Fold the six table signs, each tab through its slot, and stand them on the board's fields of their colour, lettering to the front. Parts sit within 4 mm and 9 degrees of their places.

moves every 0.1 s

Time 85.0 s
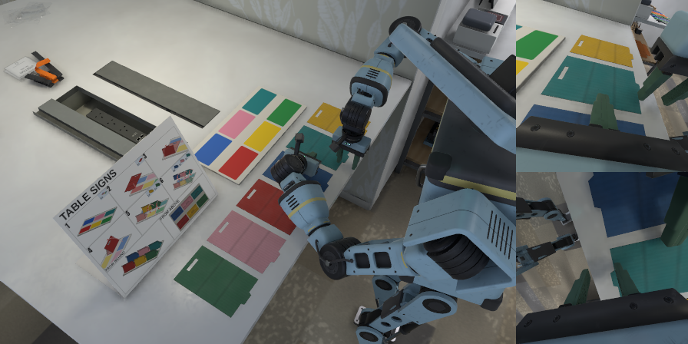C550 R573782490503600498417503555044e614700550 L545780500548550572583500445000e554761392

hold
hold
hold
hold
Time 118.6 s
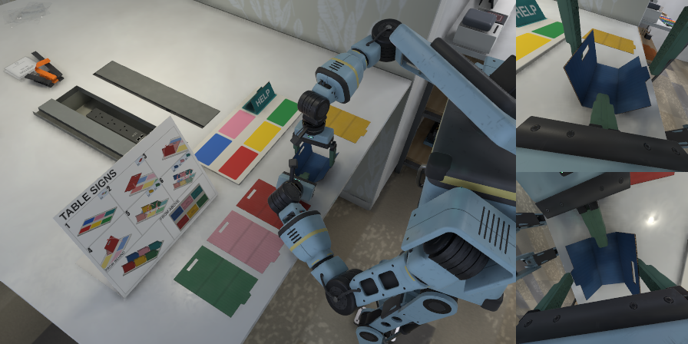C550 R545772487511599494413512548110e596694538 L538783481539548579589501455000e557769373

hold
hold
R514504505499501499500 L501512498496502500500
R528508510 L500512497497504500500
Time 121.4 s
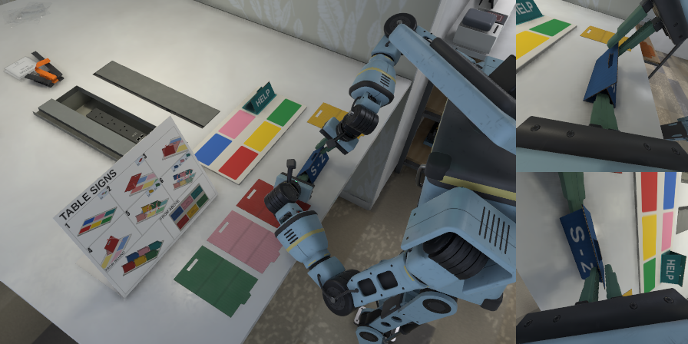C550 R550772498456586525425449542013e608695547 L537782478541549576588500452000e555768372

R500502500500500500487 L500501500499501500500
L500501500
R500501500
hold
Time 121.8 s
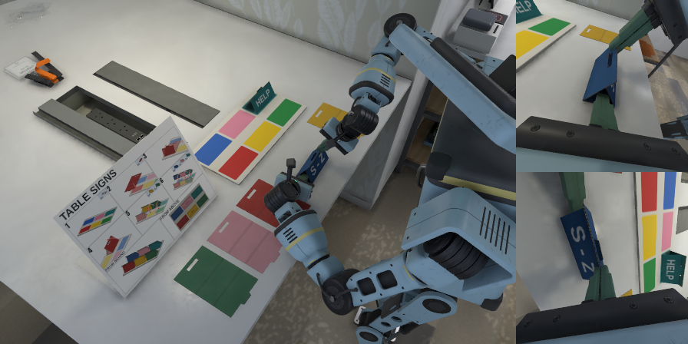C550 R550772498456586525425449542001e608695547 L537782478542550576587500452000e555767372

L500500498
R500497500 L495498489
R500492500 L489495479
R498483503500501500500e502486501 L485488473
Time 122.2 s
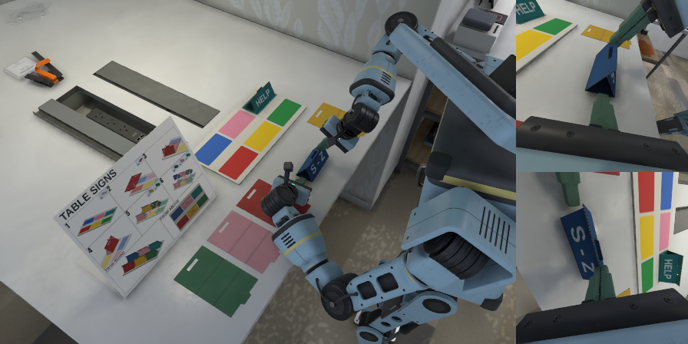C550 R550770498456586525425449543001e609694547 L534780472542550576588500452000e554767368

R496477508500502499500 L484483474
R490478521500504499500 L484488480500502500500
R483483535500504500500 L484496487500504500500
R479492544500504500500 L483500491500505500500
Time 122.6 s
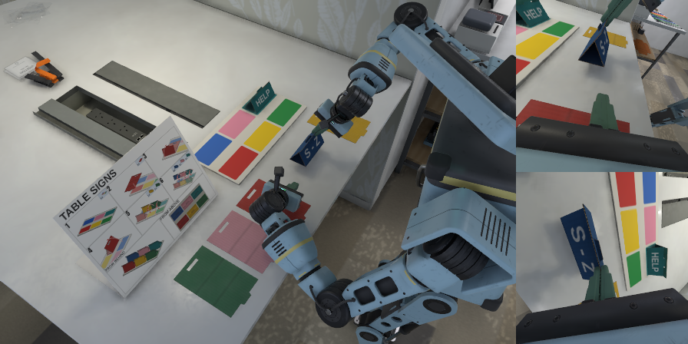C550 R545761509457586528427449546001e613688549 L527776464545550574586500448000e549765364

R477498546500505500500 L482500491500505500500
R477500546500505500500e509498504 L482500490500506500500
R478500545500504500500e507498503 L483500490500506500500
R478500545500504500500e504500501 L483499491500505500500
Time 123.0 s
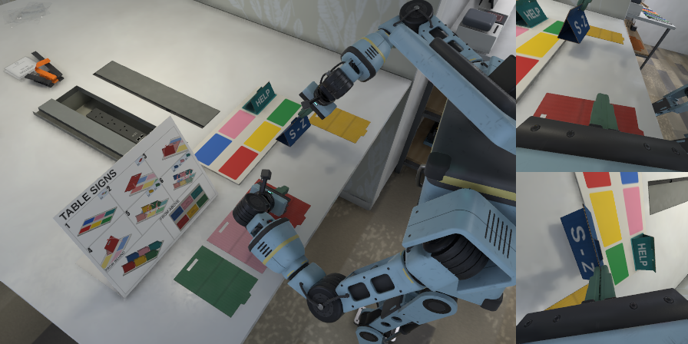C550 R535761529459586530431449551001e618687552 L519775460551550570581500441000e544760365

R478501545500504500500e500503500 L483500491500505500500
R477500546500505500500e497503499 L482500490500505500500
R478501543500505500500e493504498 L483501490499505499500
R481499536500504501500e493503497 L485499492500504500500
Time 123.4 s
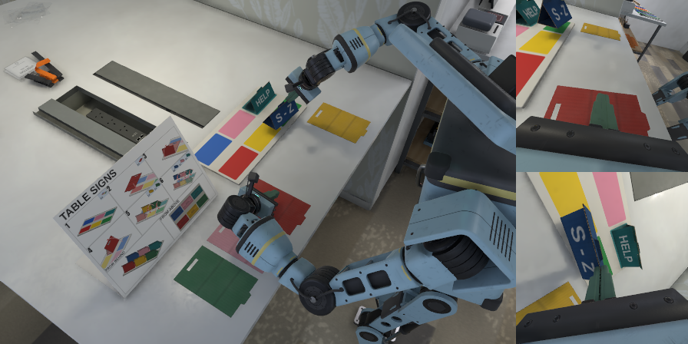C550 R525761548462586533434449556001e617688551 L511775456556550566576500436000e538756367

R486500529e494503497 L489500494500503500500
R493500516500501500500 L495500497500502500500
R498501505
hold
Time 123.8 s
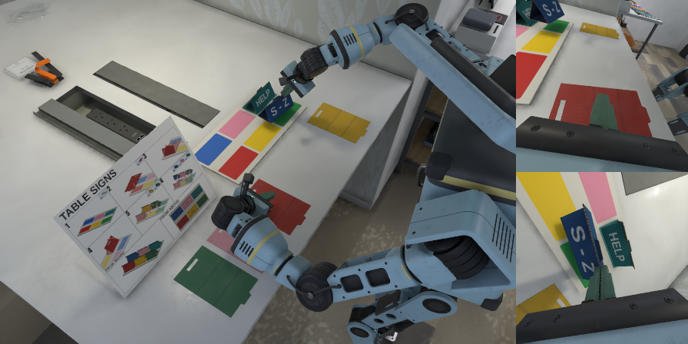C550 R522761554462586533435450557001e615689550 L509775455557550565575500434000e536753369

hold
hold
B500501501
B501505503
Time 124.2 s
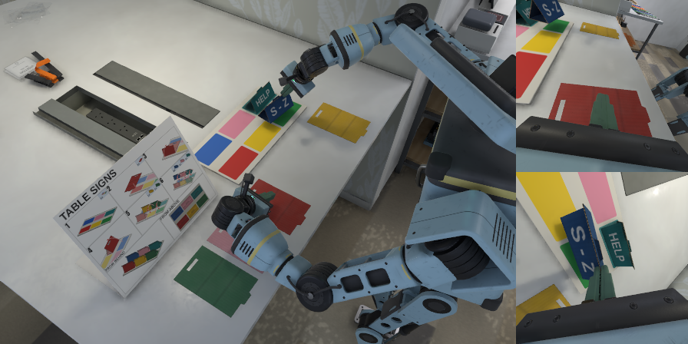C550 R522761554462586533435449557001e615689550 L509775454557550565575500434000e536753368

B503512506
B504519510
B505524513
B506528515
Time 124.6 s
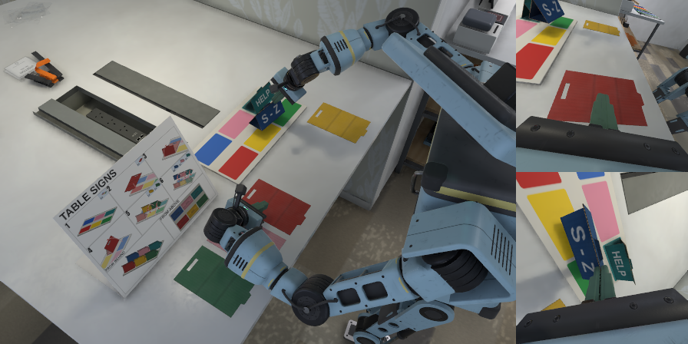C550 R512761543461586532433449555001e607689544 L503775444555550567577500436000e533753360

B507532517
B507534519
B507535519
B507534518
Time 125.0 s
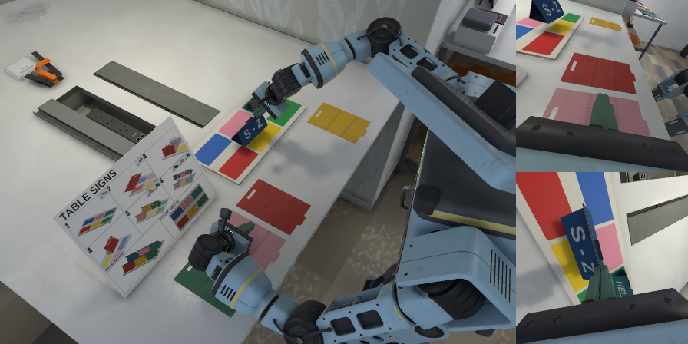C550 R496761524459586530430449551001e591689531 L492775425551550570581500441000e528753343

B507532517
B507529516
B505524514
B504518510
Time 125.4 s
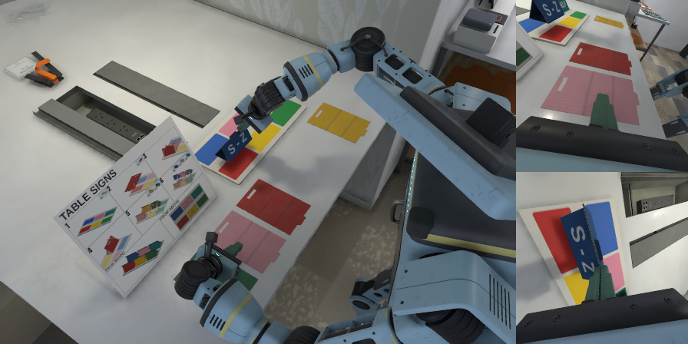C550 R485761510458586528428449548001e577689519 L485775410548550572583500444000e523753329

B503512507
B501506503
hold
hold
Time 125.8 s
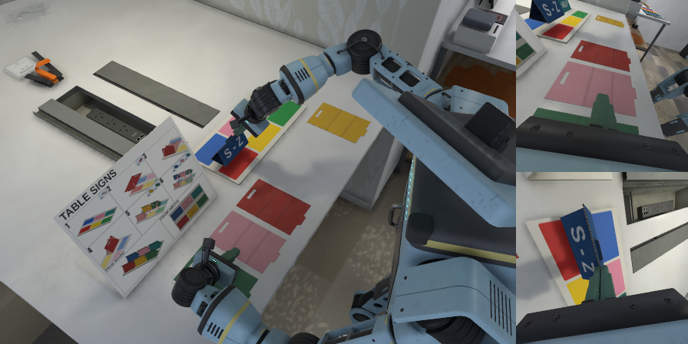C550 R482761506458586528428449547001e574689515 L484775406548550573584500445000e523753325

hold
hold
hold
hold
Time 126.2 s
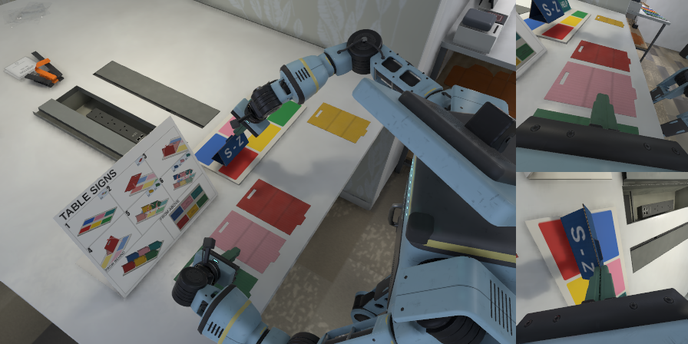C550 R482761506458586528428449547001e574689516 L484775406548550573584500445000e523753325

hold
R488498508
R475499516
R467505520500499500500
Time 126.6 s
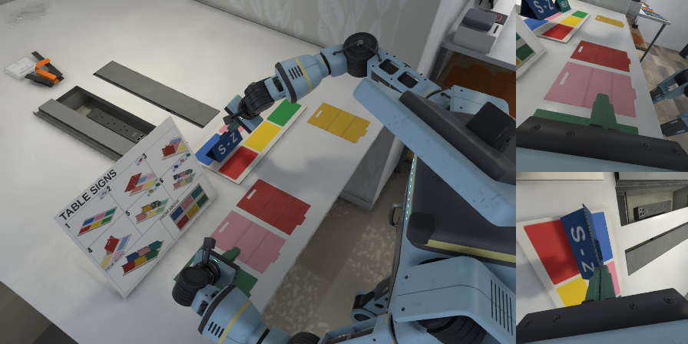C550 R475761510458586528428449547001e571690513 L484775406547550573584500445000e523753325

R466512521
R474518516
R485522510
R494520504
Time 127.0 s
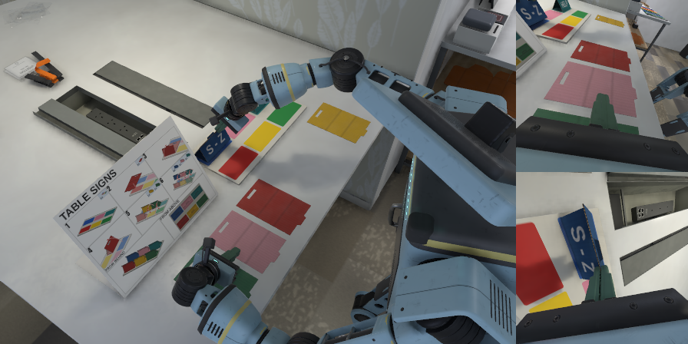C550 R465769516458586527427450547001e563698506 L484775406548550573584500445000e523753325

R499513501500499501533
R500506500
hold
hold
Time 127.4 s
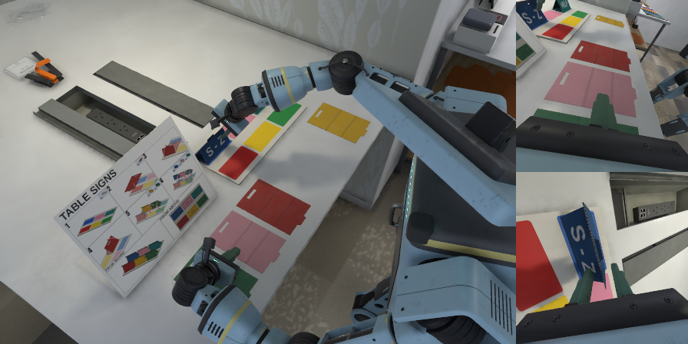C550 R465771517457586527427449546034e562700506 L484775406547550573584500445000e523753325

hold
hold
hold
hold
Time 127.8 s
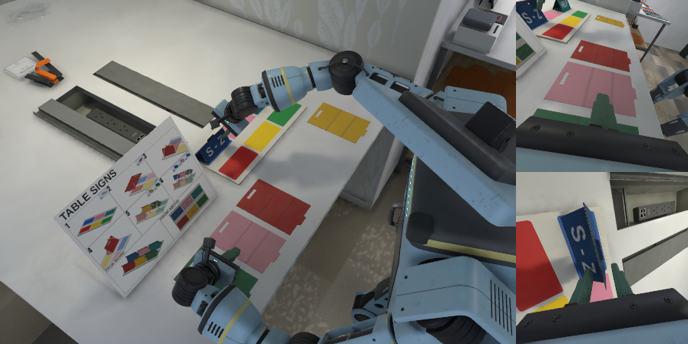C550 R465771516457586527427449546034e562700506 L484775406548550573584500445000e523753325

hold
hold
R500501500
hold
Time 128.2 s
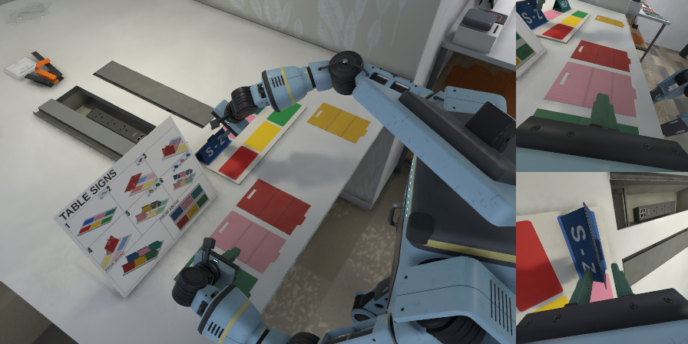C550 R465771516457586527427449546034e562700506 L484775406548550573584500445000e523753325

R500501500
hold
hold
hold
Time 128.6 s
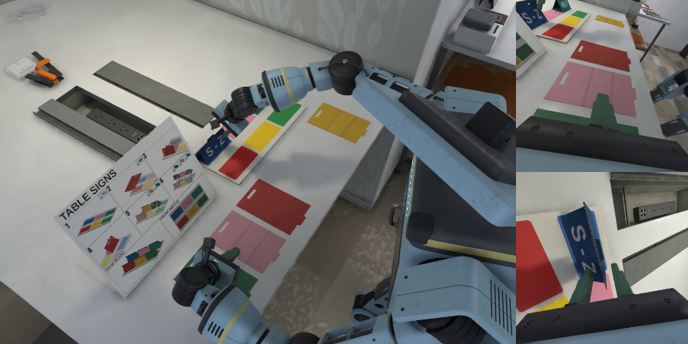C550 R465771516457586527427449546034e562700506 L484775406548550573584500445000e523753325

hold
hold
hold
hold
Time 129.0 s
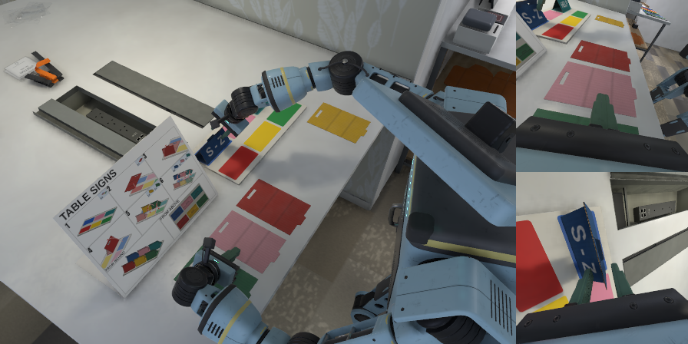C550 R465771516457586527427449546034e562700506 L484775406548550573584500445000e523753325

hold
hold
hold
hold
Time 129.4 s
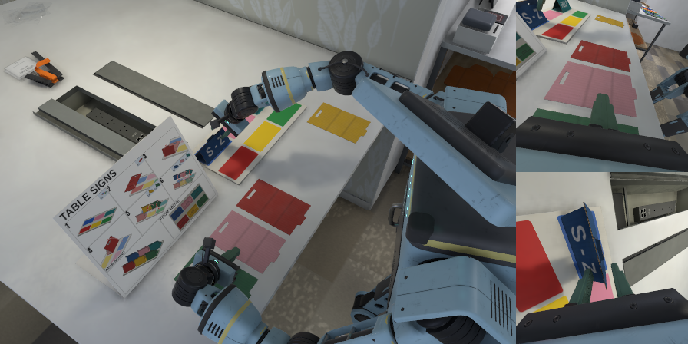C550 R465771516457586527427449546034e562700506 L484775406548550573584500445000e523753325

hold
hold
hold
hold
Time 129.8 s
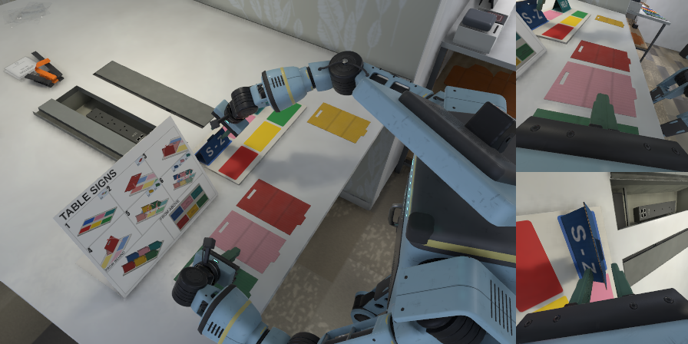C550 R465771516457586527427449546034e562700506 L484775406548550573584500445000e523753325

hold
hold
hold
hold
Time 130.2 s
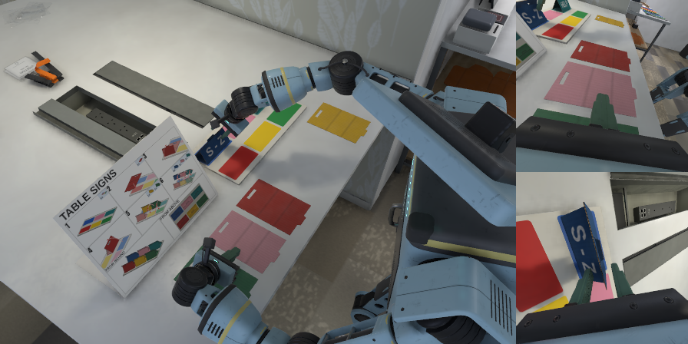C550 R465771516457586527427449546034e562700506 L484775406548550573584500445000e523753325

hold
hold
hold
hold
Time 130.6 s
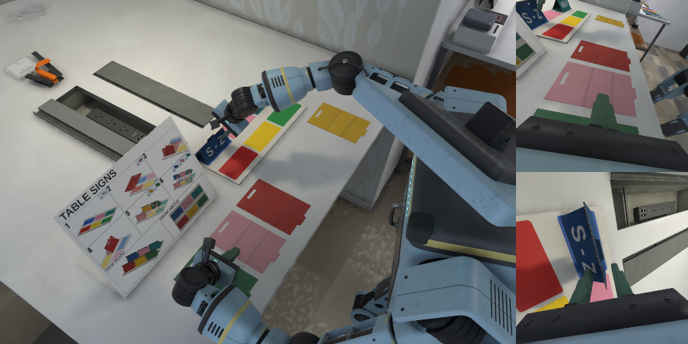C550 R465771516457586527427449546034e562700506 L484775406548550573584500445000e523753325

hold
hold
hold
hold
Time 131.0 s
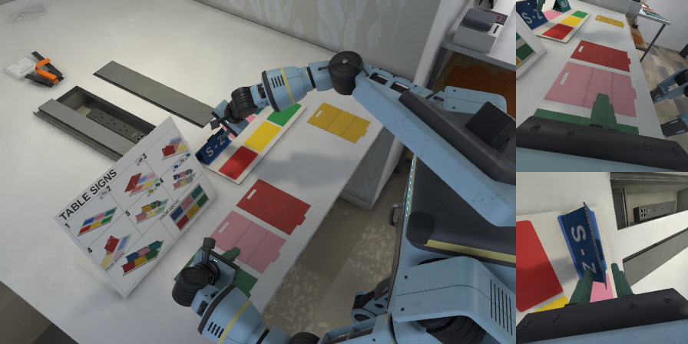C550 R465771516457586527427449546034e562700506 L484775406548550573584500445000e523753325

hold
hold
hold
hold
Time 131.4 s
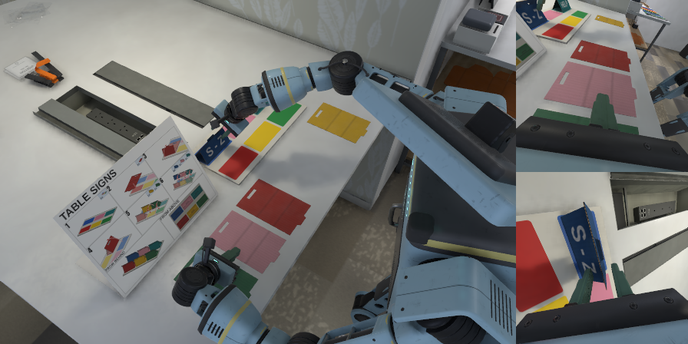C550 R465771516457586527427449546034e562700506 L484775406548550573584500445000e523753325

hold
hold
hold
hold
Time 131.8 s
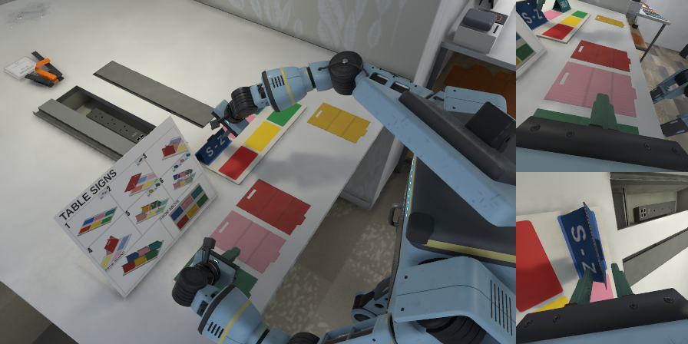C550 R465771516457586527427449546034e562700506 L484775406548550573584500445000e523753325

hold
hold
hold
hold
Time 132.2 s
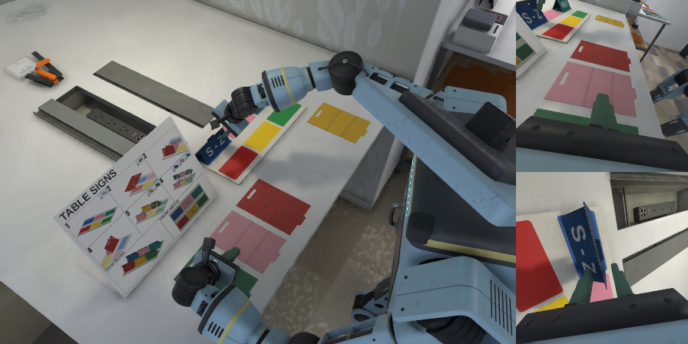C550 R465771516457586527427449546034e562700506 L484775406548550573584500445000e523753325

hold
hold
hold
hold
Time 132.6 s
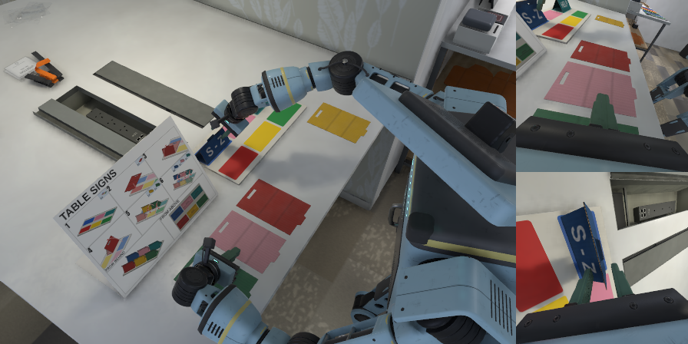C550 R465771516457586527427449546034e562700506 L484775406548550573584500445000e523753325

hold
hold
hold
hold
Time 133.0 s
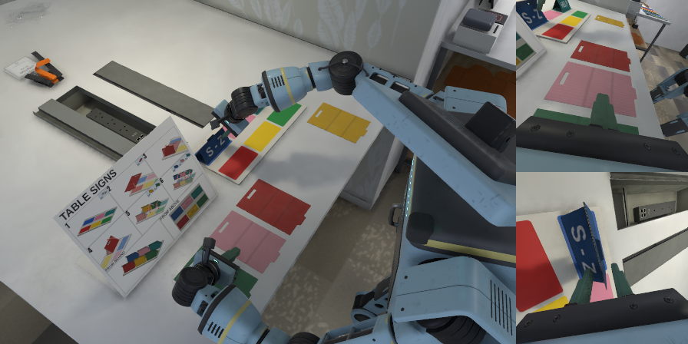C550 R465771516457586527427449546034e562700506 L484775406548550573584500445000e523753325

hold
hold
hold
hold
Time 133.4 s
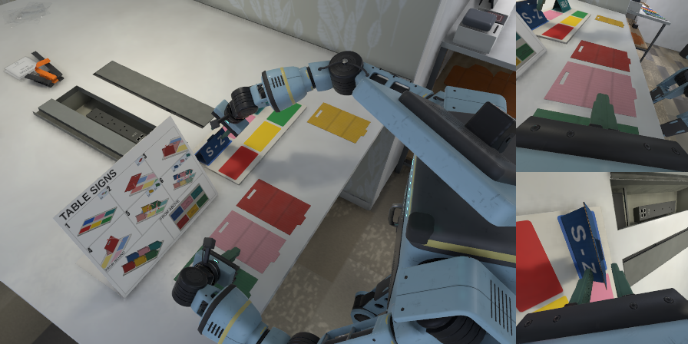C550 R465771516457586527427449546034e562700506 L484775406548550573584500445000e523753325

hold
hold
hold
hold
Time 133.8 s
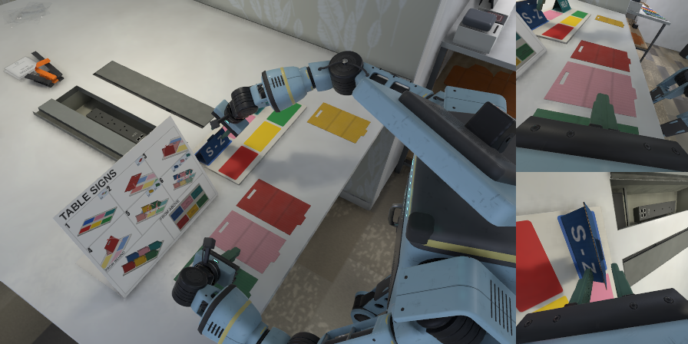C550 R465771516457586527427449546034e562700506 L484775406548550573584500445000e523753325

hold
hold
hold
hold
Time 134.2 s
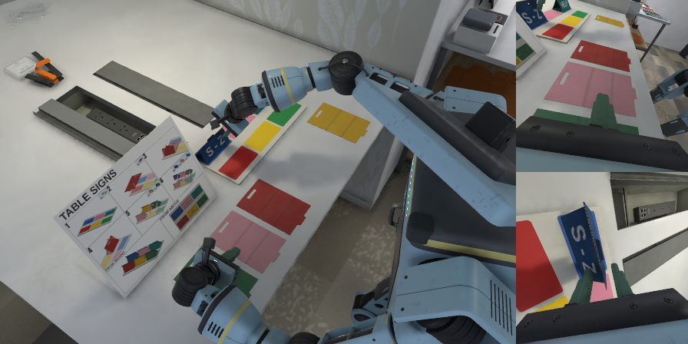C550 R465771516457586527427449546034e562700506 L484775406548550573584500445000e523753325

hold
hold
hold
hold
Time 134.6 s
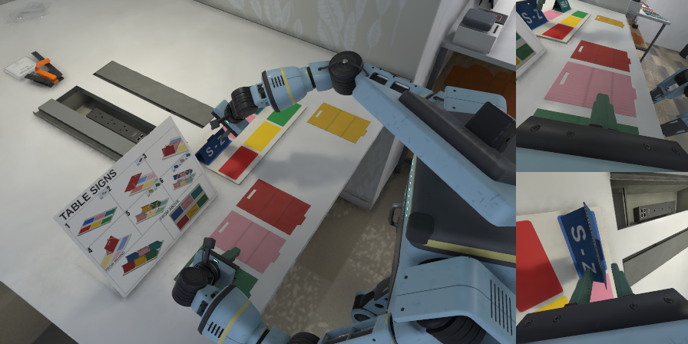C550 R465771516457586527427449546034e562700506 L484775406548550573584500445000e523753325

hold
hold
hold
hold
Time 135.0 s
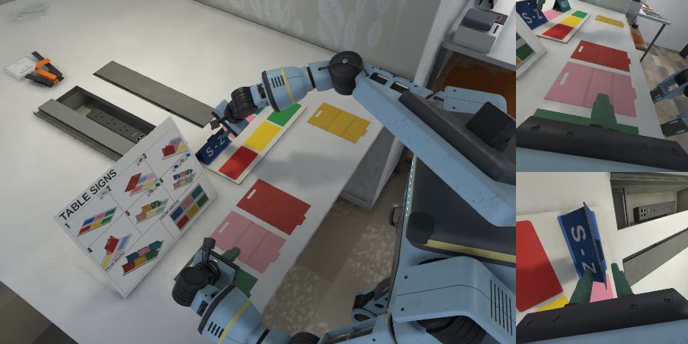C550 R465771516457586527427449546034e562700506 L484775406548550573584500445000e523753325

hold
hold
hold
hold
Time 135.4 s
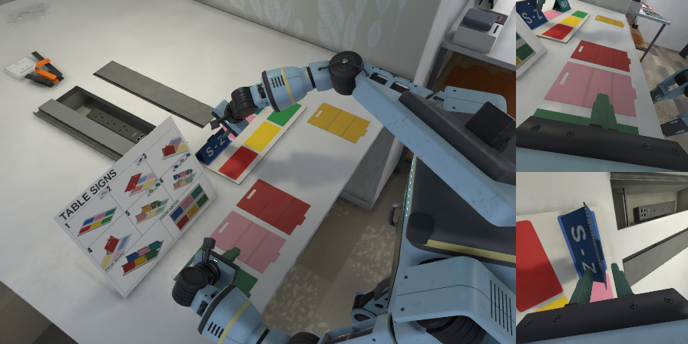C550 R465771516457586527427449546034e562700506 L484775406548550573584500445000e523753325

hold
hold
hold
hold
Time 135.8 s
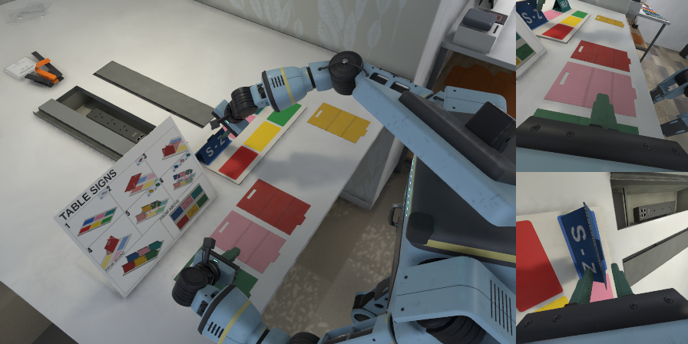C550 R465771516457586527427449546034e562700506 L484775406548550573584500445000e523753325

hold
hold
hold
hold
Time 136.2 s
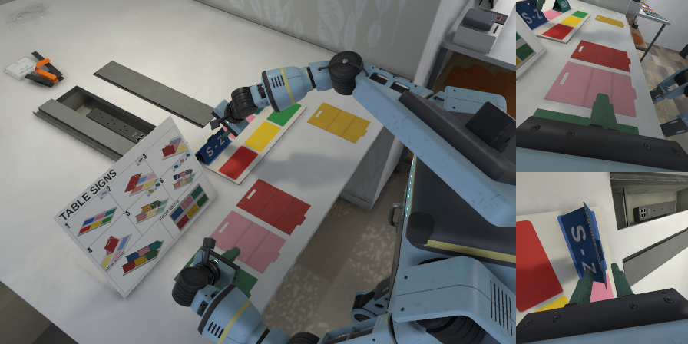C550 R465771516457586527427449546034e562700506 L484775406548550573584500445000e523753325

hold
hold
hold
R501485500499500498510e499489500
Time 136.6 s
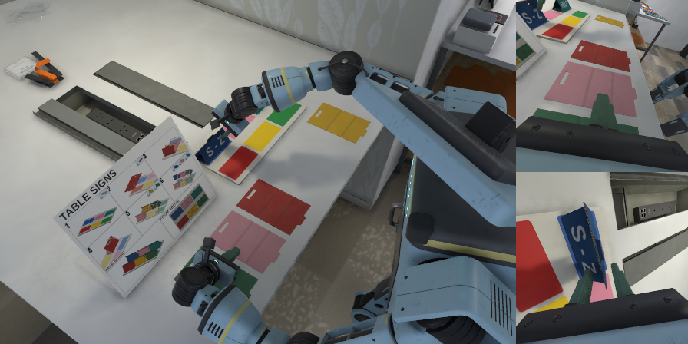C550 R465771516457586527427450546035e562700506 L484775406548550573584500445000e523753325

R502472497498500497500e500481501 L500499500
R506471483497500496500
R513485469497501495500 L500501500
R516496458497501495500 L500502500
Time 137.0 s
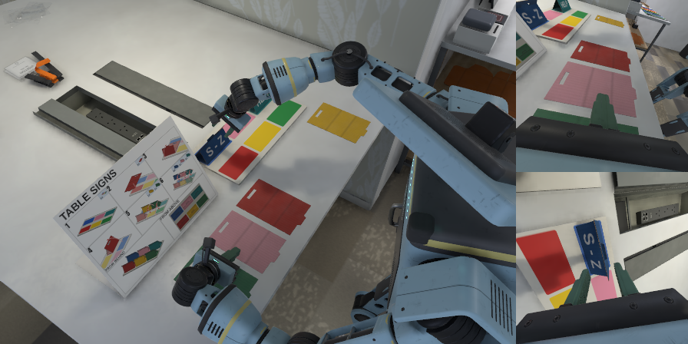C550 R469761507463590524424456548044e563693507 L484775406548550573584500445000e523753325

R518504454497500494500 L500501500
R518508451497500494500 L500501500
R518508451496500495500e494496494 L499501500
R518509451496500495500e493496492 L499501500
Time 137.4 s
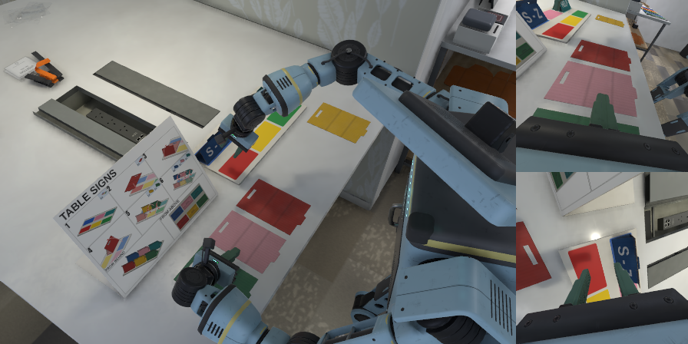C550 R477764486470593519421464550044e562691505 L483775406548550573584500445000e523753325

R519509450497500495500e491498490 L500501500
R519510451497500494500e490501489 L500502500
R519510451496500494500e489502488 L500502500
R518509451496500495500 L500501500
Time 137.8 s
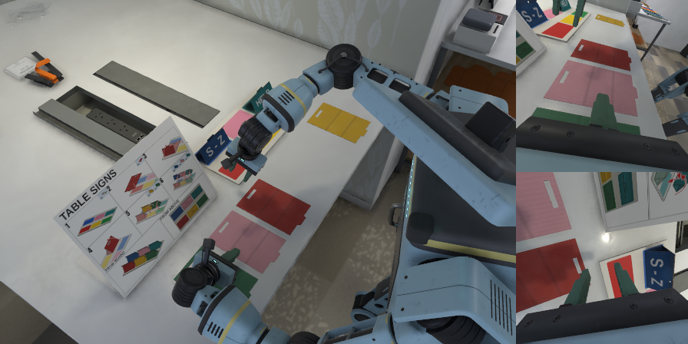C550 R485769465478596514419473552044e558690501 L483776406548550573584500445000e523753325

R518508451496500495500
R519509451497500494500 L500501500
R519509451497500495500 L500502500
R519509450496500495500e486504479
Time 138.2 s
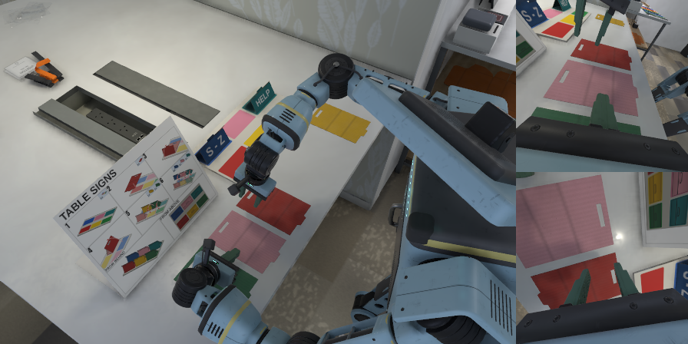C550 R494772443485598510417482553044e552693493 L483777406548550573584500445000e523753325

R518508452496501495500e486504477 L500501500
R518508452497500495500e486506475 L500501500
R519509451497500494500e487509474
R519509451496500494500e487510473 L500501500
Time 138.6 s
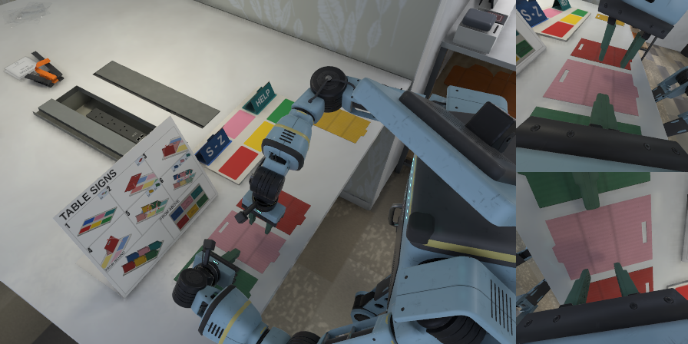C550 R502776422493600505417492555044e546695483 L484777406548550573584500445000e523753325

R519508451496500495500 L499501500
R519508451496500495500
R518508453497500495500 L500501500
R515507460497500496500
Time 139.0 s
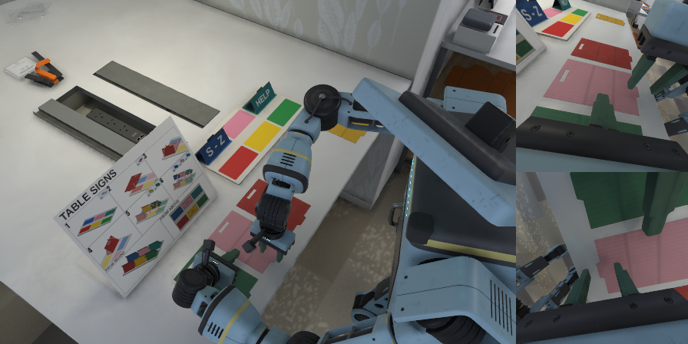C550 R510779402501600500416501555044e541700470 L483777406548550573584500445000e523753325

R512505468497500497500
R507503483
R503501495500500499500
hold
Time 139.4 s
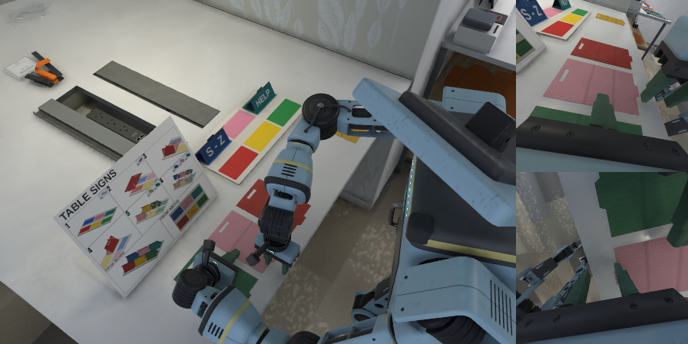C550 R512781395503600498416503555044e540703464 L483778406548550573584500445000e523753325

hold
hold
hold
L500501500
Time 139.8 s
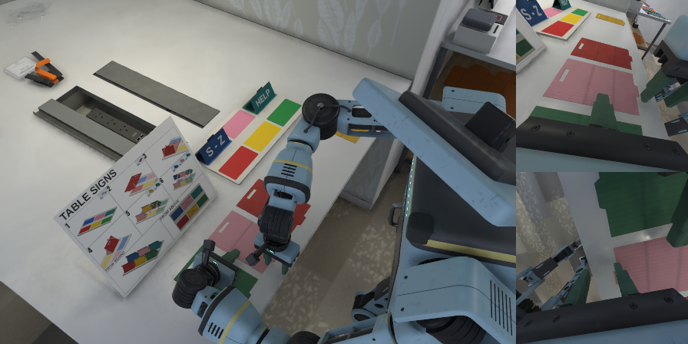C550 R512780395503600498416503555044e540703464 L483778406548550573584500445000e523753325

L501502500
hold
hold
hold
